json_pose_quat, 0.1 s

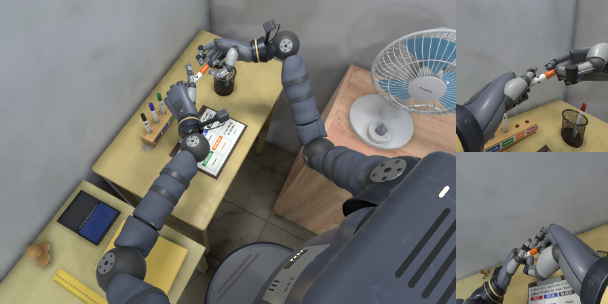R 593 -242 261, 9 92 -37, 100 -8 4, 13, tips 17 27 107, 17 67 108, 6 43 77, -10 40 66, -21 39 59. L 624 -221 187, 45 -72 -53, -82 -9 -57, 0, tips 59 -95 84, 23 -43 55, 5 -46 63, -12 -44 55, -30 -43 49. Base. Camera 192 112 869, 28 -34 -90, -72 -70 4
{"right": {"position": [0.593, -0.242, 0.261], "rotation": [0.368, -0.601, -0.569, -0.424], "gripper": 0.013, "thumb": [0.017, 0.027, 0.107], "index": [0.017, 0.067, 0.108], "middle": [0.006, 0.043, 0.077], "ring": [-0.010, 0.040, 0.066], "little": [-0.021, 0.039, 0.059]}, "left": {"position": [0.624, -0.221, 0.187], "rotation": [0.070, 0.561, -0.669, 0.482], "gripper": 0.000, "thumb": [0.059, -0.095, 0.084], "index": [0.023, -0.043, 0.055], "middle": [0.005, -0.046, 0.063], "ring": [-0.012, -0.044, 0.055], "little": [-0.030, -0.043, 0.049]}, "base": [0.000, 0.000, 0.000]}

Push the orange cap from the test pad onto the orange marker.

{"right": {"position": [0.599, -0.241, 0.252], "rotation": [0.399, -0.581, -0.554, -0.444], "middle": [0.006, 0.043, 0.080], "little": [-0.021, 0.039, 0.060]}, "left": {"position": [0.624, -0.219, 0.187], "rotation": [0.067, 0.564, -0.671, 0.476], "thumb": [0.058, -0.093, 0.086], "index": [0.023, -0.045, 0.054], "middle": [0.005, -0.049, 0.059], "ring": [-0.012, -0.045, 0.053], "little": [-0.030, -0.044, 0.049]}}
